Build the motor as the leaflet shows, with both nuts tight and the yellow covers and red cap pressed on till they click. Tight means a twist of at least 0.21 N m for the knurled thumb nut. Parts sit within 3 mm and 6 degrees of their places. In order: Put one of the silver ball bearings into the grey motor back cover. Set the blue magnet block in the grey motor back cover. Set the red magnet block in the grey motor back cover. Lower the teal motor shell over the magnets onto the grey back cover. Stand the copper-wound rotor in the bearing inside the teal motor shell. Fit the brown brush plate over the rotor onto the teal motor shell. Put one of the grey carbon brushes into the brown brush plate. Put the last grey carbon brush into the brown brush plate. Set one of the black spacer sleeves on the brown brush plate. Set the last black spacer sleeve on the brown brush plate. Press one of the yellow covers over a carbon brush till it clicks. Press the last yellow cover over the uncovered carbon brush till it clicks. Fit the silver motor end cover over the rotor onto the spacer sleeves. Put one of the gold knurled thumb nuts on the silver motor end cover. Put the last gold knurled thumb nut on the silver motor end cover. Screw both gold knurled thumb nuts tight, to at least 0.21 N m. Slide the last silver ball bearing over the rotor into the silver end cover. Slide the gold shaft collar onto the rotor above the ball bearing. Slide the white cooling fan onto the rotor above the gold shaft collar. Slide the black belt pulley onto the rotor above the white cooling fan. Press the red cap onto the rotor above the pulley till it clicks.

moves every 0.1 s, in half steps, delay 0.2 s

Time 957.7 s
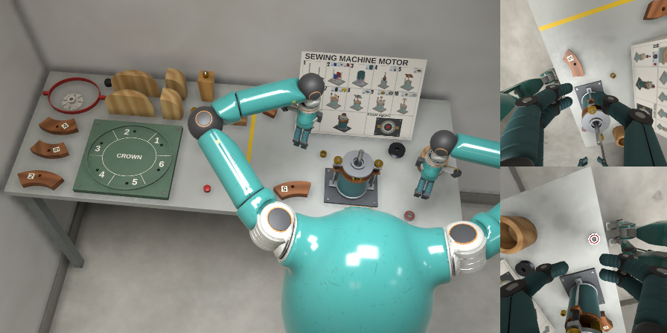C559 R628881461500600500468500405043t500469634i512529630m488529630e694813429 L532847488500600500540500592032t500525645i512476646m488476646e465799463

R496544484500486500500 L464484504
R496544484500486500500 L482492502
R496544486500488500500
R496546486500488500500
R496546486500488500500
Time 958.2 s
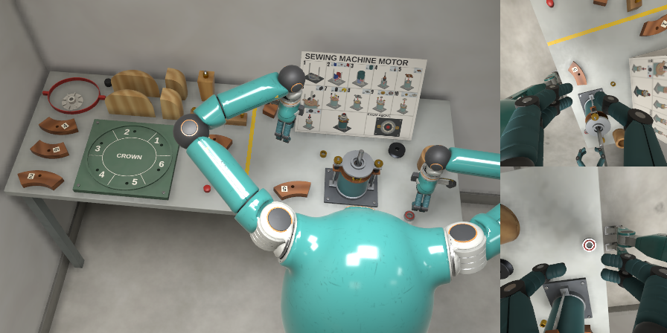C559 R627893457500600500481500402046t500468630i512531630m488531630e694820429 L521842489500600500540500592032t500525645i512476646m488476646e456797455

R497546488500490500500
R499544492500492500500e496520504
R500540496e496518504
R500532500e496516502
R500520500
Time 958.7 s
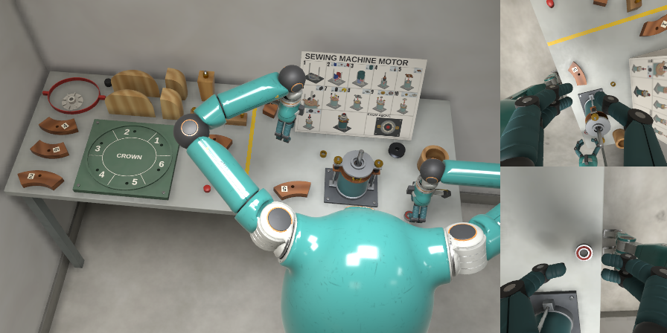C559 R626907454500600499491499400046t500468630i512531630m488531631e693828430 L521842489500600500540500592032t500525645i512476646m488476646e457797456

hold
hold
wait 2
Lt500503501i500497501m500498501
Lt500515504i500485504m500486504
Lt500533504i500468504m500468504
